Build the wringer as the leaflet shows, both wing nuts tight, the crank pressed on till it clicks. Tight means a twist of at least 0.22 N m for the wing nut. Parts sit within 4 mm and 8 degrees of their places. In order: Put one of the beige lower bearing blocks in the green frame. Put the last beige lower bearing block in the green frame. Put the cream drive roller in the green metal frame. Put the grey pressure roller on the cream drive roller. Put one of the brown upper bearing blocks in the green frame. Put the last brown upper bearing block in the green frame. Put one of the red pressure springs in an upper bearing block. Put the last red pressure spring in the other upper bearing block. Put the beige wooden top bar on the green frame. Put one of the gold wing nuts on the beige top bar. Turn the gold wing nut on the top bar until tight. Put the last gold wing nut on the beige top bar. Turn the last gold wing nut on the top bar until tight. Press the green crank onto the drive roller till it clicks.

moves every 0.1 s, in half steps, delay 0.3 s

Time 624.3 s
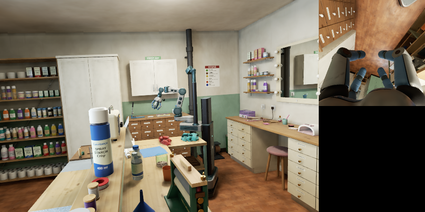C505 R478566875463593504474494404055t500463657i537500657m500537657r463500657e575516860

R501500503 B520500517
B516500515
B512500511
B508500509
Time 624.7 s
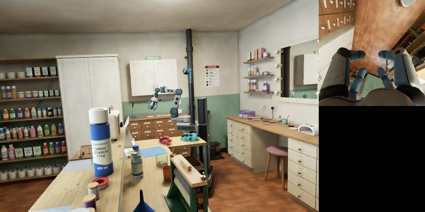C505 R466566870463593502481494402055t500463657i537500657m500537657r463500657e563516863

B504500506
hold
hold
hold
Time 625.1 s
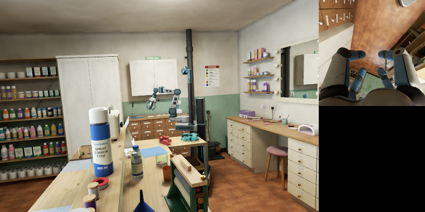C505 R462567869463593501483494402055t500463657i537500657m500537657r463500657e557516864

hold
hold
hold
hold
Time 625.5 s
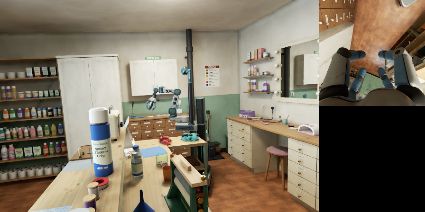C505 R462566868463593501484494402055t500463657i537500657m500537657r463500657e557516864

B502500501
B506500504
B511500507
B517500511
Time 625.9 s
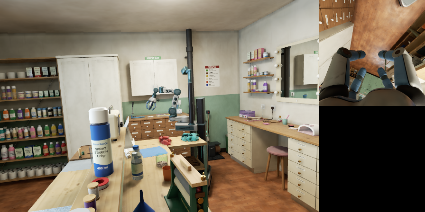C505 R462566868463593500484494401055t500463657i537500657m500537657r463500657e557516864

B523500514
B528500518
B533501522
B539501526
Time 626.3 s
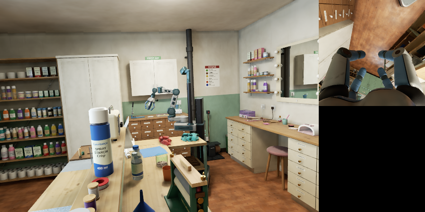C505 R456566866463593499487494401055t500463657i537500657m500537657r463500657e553516864

B544501528
R498502499 B548501531
B552502536
B556502539
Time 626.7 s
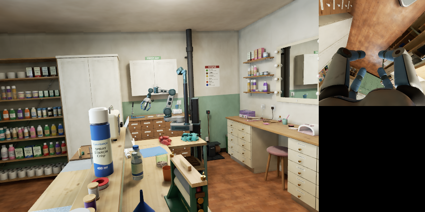C505 R442566861463593497494494400055t500463657i537500657m500537657r463500657e539516866

R498500499 B559502540
B563502542
B566503546
B568503548
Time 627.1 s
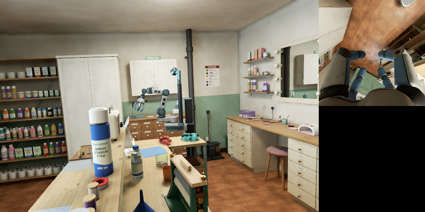C505 R420567851464593493505494400055t500463657i537500657m500537657r463500657e518516867

B570503548
B572503548
B573503550
B573504550
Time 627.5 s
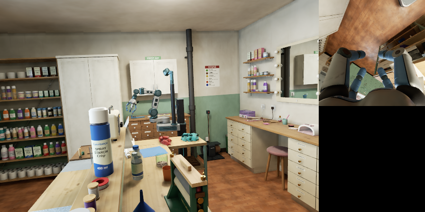C505 R396566835465593488519494402055t500463657i537500657m500537657r463500657e490516865

B574504551
B574504550
B573503548
B571503548
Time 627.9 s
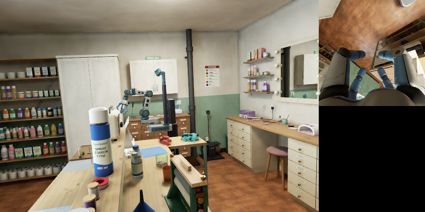C505 R372566813468593482534494406055t500463657i537500657m500537657r463500657e461516858

B570503548
B568504548
B566503545
B563503541
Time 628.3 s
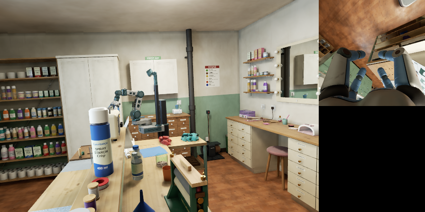C505 R351566789471593478548494412055t500463657i537500657m500537657r463500657e432516846

B559503539
B556503538
B552502534
B548502531
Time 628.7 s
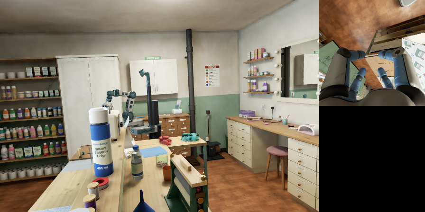C505 R336567765474593474559494420055t500463657i537500657m500537657r463500657e408516832

B543502528
B538501525
B533501520
B528501517
